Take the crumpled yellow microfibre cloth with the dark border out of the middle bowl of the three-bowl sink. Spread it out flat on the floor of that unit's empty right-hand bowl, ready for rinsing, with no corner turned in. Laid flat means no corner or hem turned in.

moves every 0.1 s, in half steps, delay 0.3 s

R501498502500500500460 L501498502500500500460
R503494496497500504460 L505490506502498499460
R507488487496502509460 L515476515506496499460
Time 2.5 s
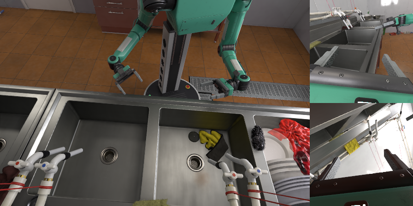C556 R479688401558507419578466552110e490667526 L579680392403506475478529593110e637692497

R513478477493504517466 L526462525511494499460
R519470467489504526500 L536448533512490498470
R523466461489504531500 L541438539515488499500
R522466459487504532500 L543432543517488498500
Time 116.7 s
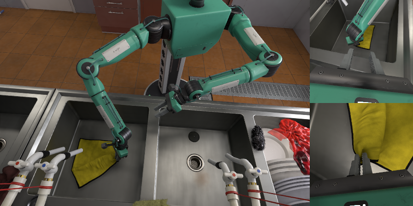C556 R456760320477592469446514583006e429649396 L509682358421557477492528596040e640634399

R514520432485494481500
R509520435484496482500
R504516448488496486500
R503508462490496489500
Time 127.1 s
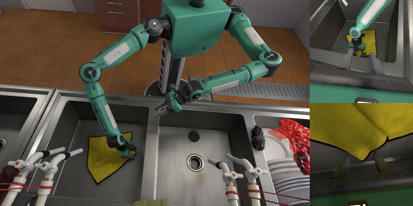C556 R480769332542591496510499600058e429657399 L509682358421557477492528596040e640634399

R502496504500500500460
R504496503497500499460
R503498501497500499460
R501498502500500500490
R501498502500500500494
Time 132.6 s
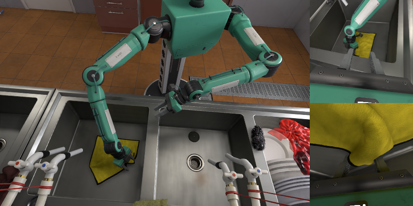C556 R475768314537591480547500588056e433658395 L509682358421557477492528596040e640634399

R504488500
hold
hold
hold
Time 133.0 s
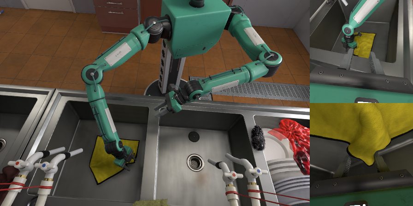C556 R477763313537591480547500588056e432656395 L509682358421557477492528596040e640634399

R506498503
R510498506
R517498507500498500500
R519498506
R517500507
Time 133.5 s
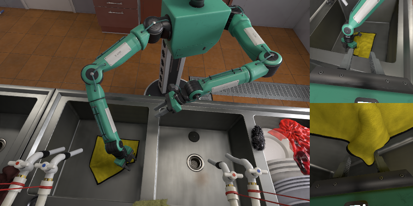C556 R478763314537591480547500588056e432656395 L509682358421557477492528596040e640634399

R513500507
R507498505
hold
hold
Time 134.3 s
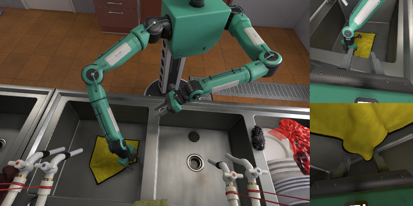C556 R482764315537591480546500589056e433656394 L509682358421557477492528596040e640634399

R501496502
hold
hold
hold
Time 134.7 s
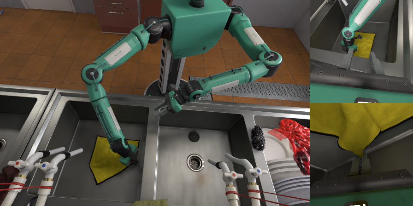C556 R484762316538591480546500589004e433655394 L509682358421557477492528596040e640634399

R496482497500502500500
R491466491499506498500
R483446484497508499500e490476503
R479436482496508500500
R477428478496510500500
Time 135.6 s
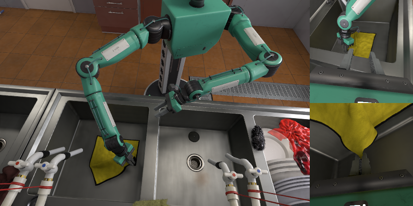C556 R479747311537590475553502585004e428649397 L509682358421557477492528596040e640634399

hold
hold
hold
hold
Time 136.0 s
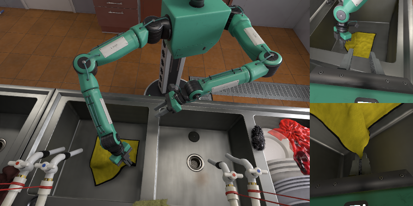C556 R477740308536589473556502583004e426646400 L509682358421557477492528596040e640634399

hold
R501504488497504499500
R501512472496506500500
R503522453495510498500
R502530443493512499500
R501538441493514499500
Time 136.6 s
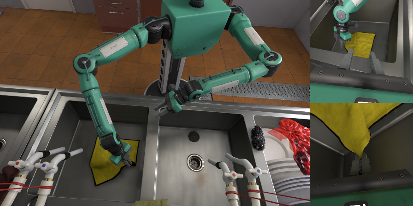C556 R477741307536589472557503582004e426646399 L509682358421557477492528596040e640634399

R503540444493512499500e548534459
R504540451493512499500
R504540460496510500500
R504542464496510500500
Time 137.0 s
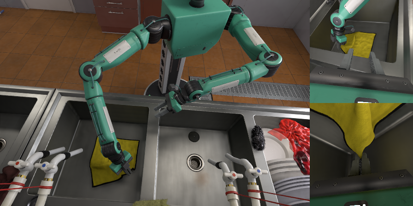C556 R477747296535587466563505578004e433652392 L509682358421557477492528596040e640634399

R502546465496510500500
R504546464496508500500
R504546469496508500500
R503536476496508502500
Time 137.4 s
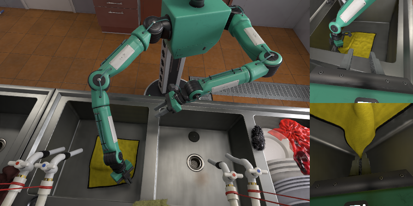C556 R478757286533586461568507573004e443659386 L509682358421557477492528596040e640634399

R502524483496506502500
R502510490
hold
hold
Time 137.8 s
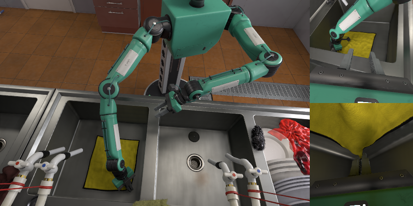C556 R478767280531585457572509569004e453669382 L509682358421557477492528596040e640634399

hold
hold
hold
R502494504
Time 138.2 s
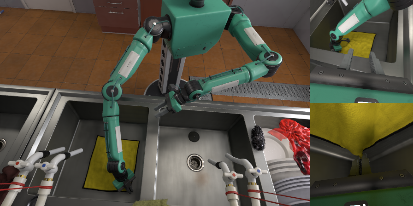C556 R478768278530585456573510568004e456671381 L509682358421557477492528596040e640634399

hold
hold
hold
R501496502500500500536
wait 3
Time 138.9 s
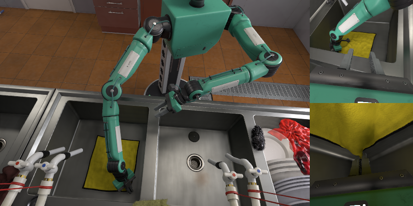C556 R478768278530585456573509568008e455671381 L509682358421557477492528596040e640634399

hold
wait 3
R501486506
R498468510
R493448522
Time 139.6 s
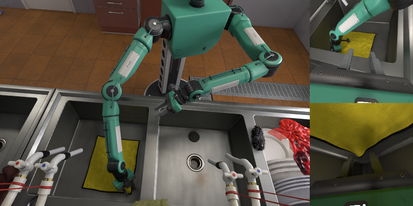C556 R478768278530585456573509568040e455671381 L509682358421557477492528596040e640634399

R490432537e441434517
R484426556500498504500e431420527
R483426572498492513500
R484430585495488516500
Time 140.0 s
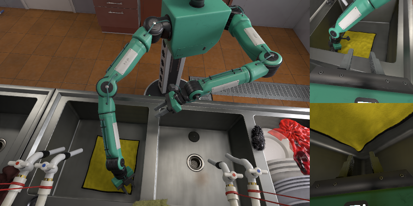C556 R477761281530585456573510568040e450666383 L509682358421557477492528596040e640634399

R485434592495488516500
R483436592497488515500
R483436588497488515500
R482434586497488515500
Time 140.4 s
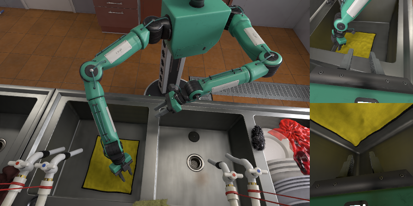C556 R473747296525586455568518571040e434648391 L509682358421557477492528596040e640634399

R482430582497488515500
R480424578495490516500
R476420576495490516500
R476418571497490515500
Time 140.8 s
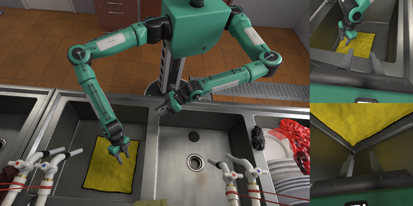C556 R469734314519587454560527576040e420639408 L509682358421557477492528596040e640634399

R476418567496488513500
R476414567496488513500
R474414568497490515500e481510589
R478424561497492515500
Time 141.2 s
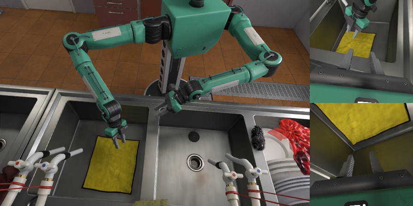C556 R464717329513587453551535579040e410637427 L509682358421557477492528596040e640634399

R484442547497492511500
R489462531499494507500
R496482513
hold
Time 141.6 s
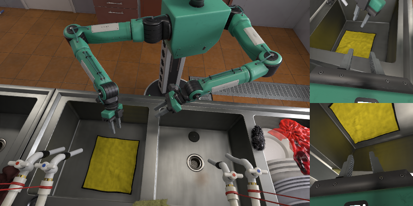C556 R459701342508586450541542581040e406639446 L509682358421557477492528596040e640634399

hold
hold
hold
hold
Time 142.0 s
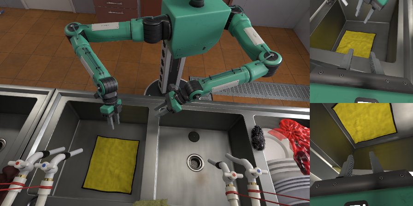C556 R458698345507587451539543581040e405639450 L509682358421557477492528596040e640634399

R501498502
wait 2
R501490506498504496500
R502482508495508496500
R501472511494512492500
R500468513493516490500
R499472512493514490500
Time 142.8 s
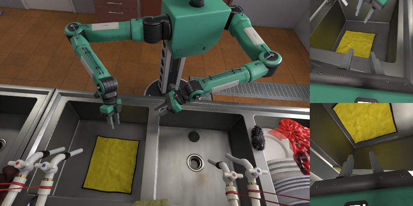C556 R458697345508586450541543580040e405639451 L509682358421557477492528596040e640634399

R500478509495510494500
R502486504
R504494503499502498500
hold
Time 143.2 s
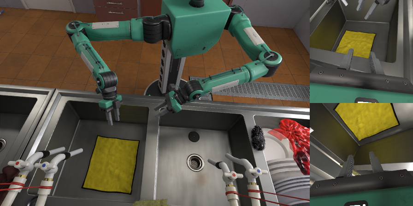C556 R458692347508583445551544574040e405640456 L509682358421557477492528596040e640634399

hold
hold
hold
hold
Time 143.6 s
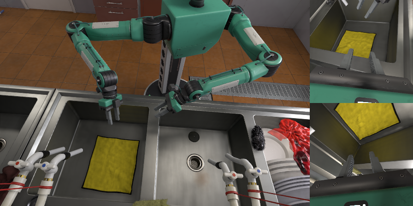C556 R458691347508583444553544573040e405640457 L509682358421557477492528596040e640634399

hold
hold
hold
hold
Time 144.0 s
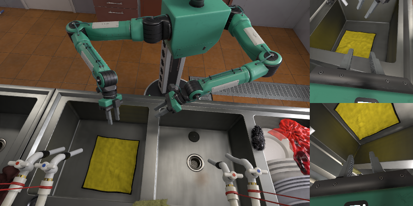C556 R458691347508583444553544573040e405640457 L509682358421557477492528596040e640634399

hold
hold
hold
hold
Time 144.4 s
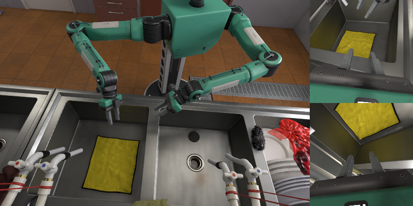C556 R458691347508583444553544573040e405640457 L509682358421557477492528596040e640634399

done
